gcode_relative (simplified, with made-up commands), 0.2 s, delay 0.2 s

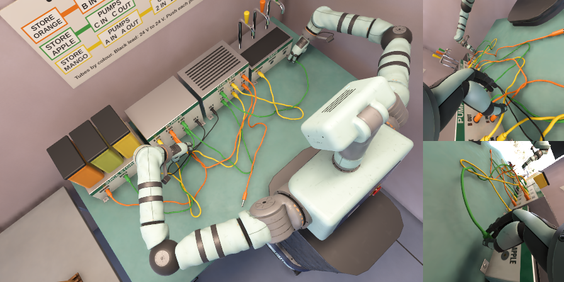R 512 -371 50, 12 1 -99, 2 100 1, 9, tips 13 26 104, 19 47 106, 3 48 104. L 452 295 147, 12 -1 -99, 2 100 -1, 39, tips 12 -13 104, 18 -65 105, 4 -65 105. Base. Camera 51 364 1104, 36 -18 -92, -64 -76 -10

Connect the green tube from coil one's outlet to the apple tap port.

T1 G91 G1 X4.1 Y0.5 Z0.9 A0.0 B-2.7 C-0.7 S0.0
T2 G91 G1 X0.0 Y0.0 Z0.0 A0.0 B0.0 C0.0 S39.2
